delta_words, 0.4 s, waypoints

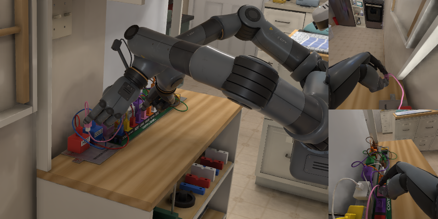R -12 545 1501, -59 77 26, 59 19 78, 0, tips 16 38 123, 24 53 124, 6 44 69, -13 41 62. L -144 459 1146, -59 77 24, 13 -20 97, 2, tips 17 -33 123, 25 -59 124, 6 -45 64, -14 -43 57. Base. Camera 607, 3 34 94, 100 -8 0

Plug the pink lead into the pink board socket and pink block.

R left 1 down 2 near 1 tipaway 0 open 18t501484501i501518501m500500505r500500505 L left 1 down 1 away 1 tipaway 0 close 1t505482494i498518493m500500500r500500500 B500500499
